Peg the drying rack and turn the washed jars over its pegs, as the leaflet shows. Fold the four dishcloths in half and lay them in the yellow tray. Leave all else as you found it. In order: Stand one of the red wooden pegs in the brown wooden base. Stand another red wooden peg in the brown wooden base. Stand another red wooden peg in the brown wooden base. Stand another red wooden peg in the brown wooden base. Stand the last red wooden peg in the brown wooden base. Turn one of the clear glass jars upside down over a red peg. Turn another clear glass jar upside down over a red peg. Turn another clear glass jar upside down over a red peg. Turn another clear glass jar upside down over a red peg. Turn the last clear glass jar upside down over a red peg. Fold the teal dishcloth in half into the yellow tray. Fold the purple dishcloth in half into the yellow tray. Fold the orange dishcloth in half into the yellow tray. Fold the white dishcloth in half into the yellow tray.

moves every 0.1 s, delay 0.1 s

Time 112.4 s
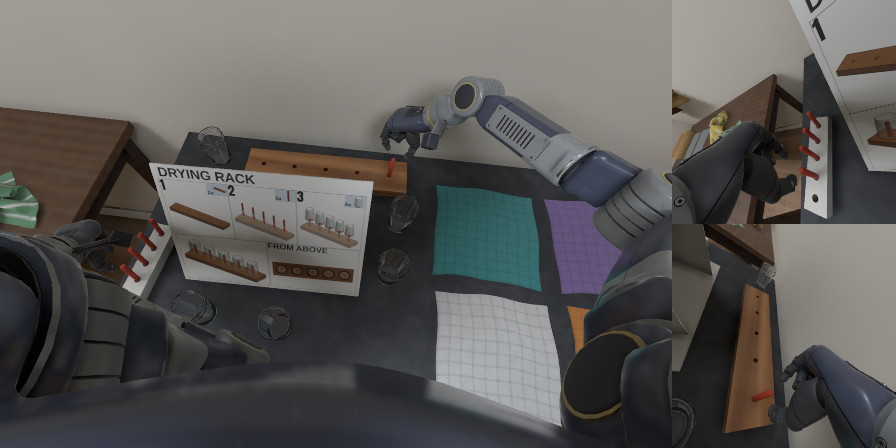C564 R535647371500600500418500558022t515520625i515570626m506543574r490540566l479539560e598584293 L385644300488599490542496409014t515473624i515432626m506456574r490460566l479461560e458629250 E506564

Rt501509498i501487497m500500499r500500499l500500499
Rt500502500i500498500m500501500r500501500
Rt501510498i501491498m500500499r500500499
Rt502522493i503481493m500500497r500500497l501500498
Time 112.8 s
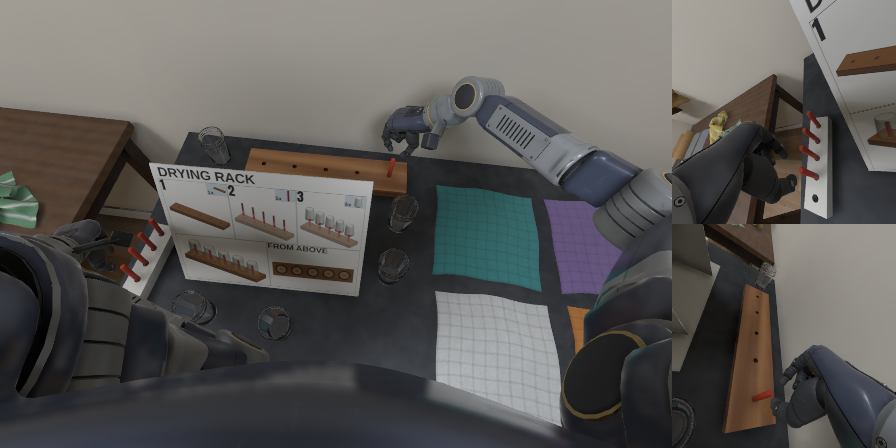C564 R535647371500600500418500558011t515527624i516563625m506544574r490540566l478539559e598584293 L385644300488599490542496409014t515473624i515432626m506456574r490460566l479461560e458629250 E506564

Rt499499501i499503501m500500501r500500501l501500500
Ri498511503r500500501l500500501
Rt499488503m500500502
hold
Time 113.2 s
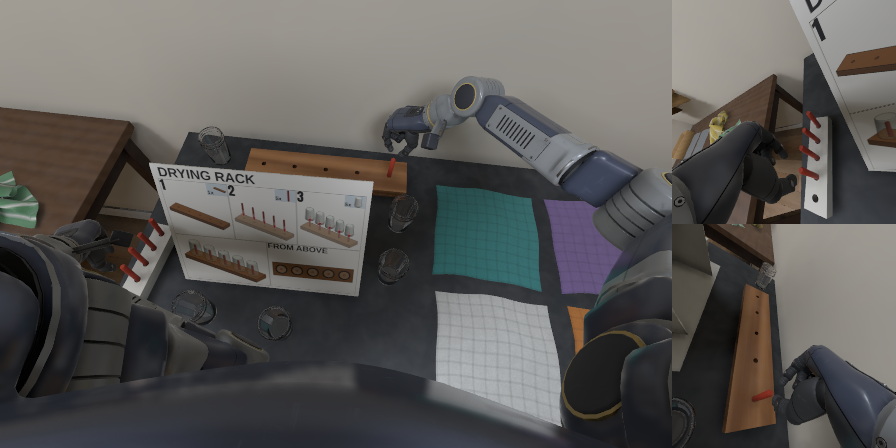C564 R535647371500600500418500558009t515530624i515563625m506544575r490540566l479539559e598584293 L385644300488599490542496409014t515473624i515432626m506456574r490460566l479461560e458629250 E506564

hold
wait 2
R500501499
R500504499
R499507499
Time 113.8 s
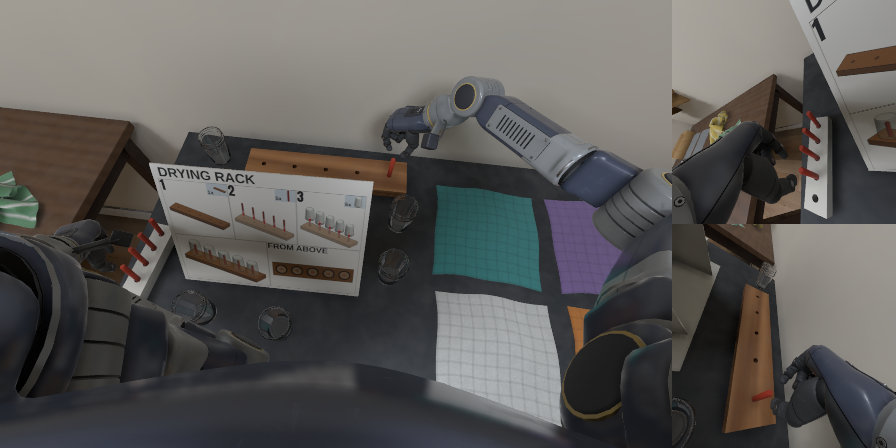C564 R535648371500600500418500558013t515527624i515566625m506544575r490540566l478539560e598584293 L385644300488599490542496409014t515473624i515432626m506456574r490460566l479461560e458629250 E506564

R499509499
R499511498
R499512499
R499511499
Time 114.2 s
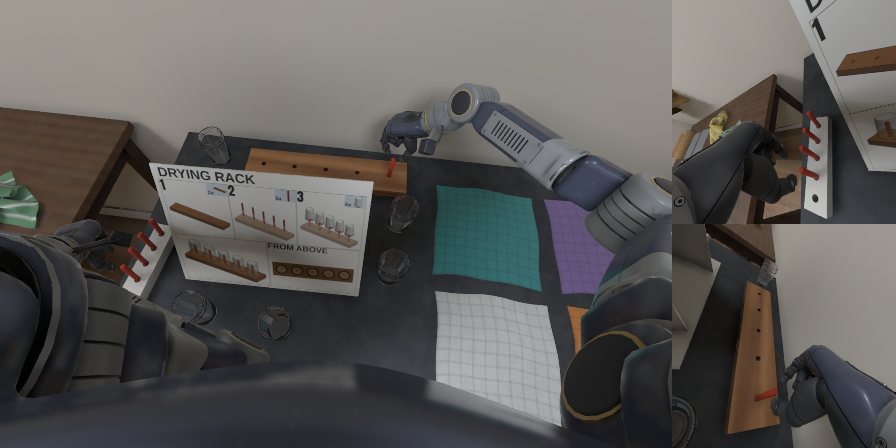C564 R535652371500600500418500558013t515527624i515566625m506544575r490540566l478539560e597586293 L385644300488599490542496409014t515473624i515432626m506456574r490460566l479461560e458629250 E506564

R499509499
R499507499
R499505499
hold
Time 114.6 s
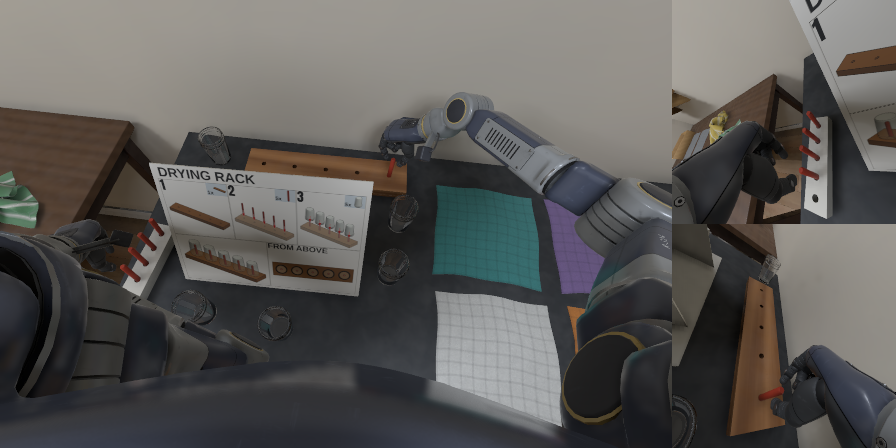C564 R534656371500600500418500558013t515527624i515566625m506544575r490540566l478539560e595589293 L385644300488599490542496409014t515473624i515432626m506456574r490460566l479461560e458629250 E506564

hold
hold
Rt500505500i500495500
hold
Rt500505500i501495500
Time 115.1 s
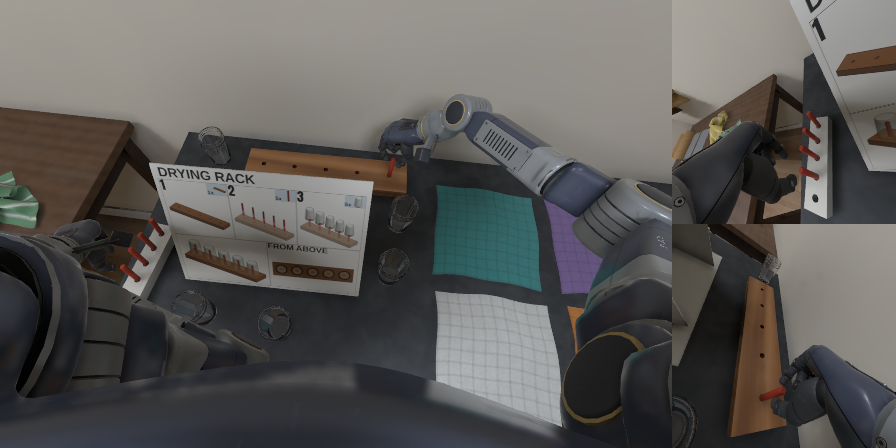C564 R534657371500600500418500558009t515529624i515563625m506543574r490540566l478539560e595589293 L385644300488599490542496409014t515473624i515432626m506456574r490460566l479461560e458629250 E506564

Rt500504500i501495500
Rt500504500i501495500
Rt500504500i500495500
Rt500502499i500497499
